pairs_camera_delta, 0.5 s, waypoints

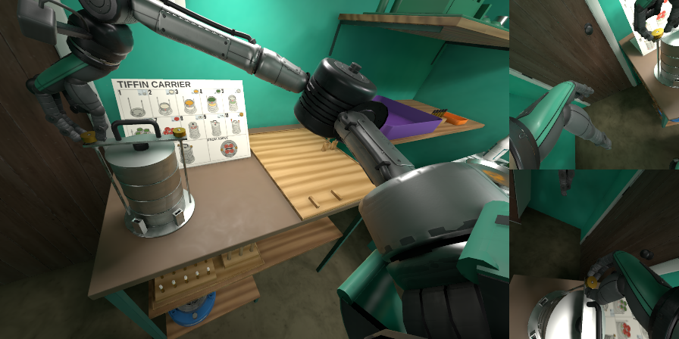R -307 -68 335, -11 78 62, -99 -8 -7, 21, tips 15 27 125, 24 63 126, 6 64 126, -10 40 66, -22 39 60. L -428 39 129, -11 77 62, 56 57 -60, 96, tips 15 12 123, 21 -106 124, 4 -106 125, -13 -107 122, -28 -104 102. Base. Head -35 29. Camera 441, 12 -77 -62

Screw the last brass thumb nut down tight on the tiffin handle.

R: position x=+0 y=+1 z=+0 rotation rx=-5.6 ry=+38.5 rz=+29.9 grip=-18 thumb thumb_x=+2 thumb_y=+16 thumb_z=-5 index index_x=-2 index_y=-9 index_z=-3 middle middle_x=-1 middle_y=-10 middle_z=-4 ring ring_x=+0 ring_y=+0 ring_z=-4 little little_x=+1 little_y=+0 little_z=-4 | L: position x=+1 y=+0 z=+0 | head pan=+0.1 tilt=+0.0
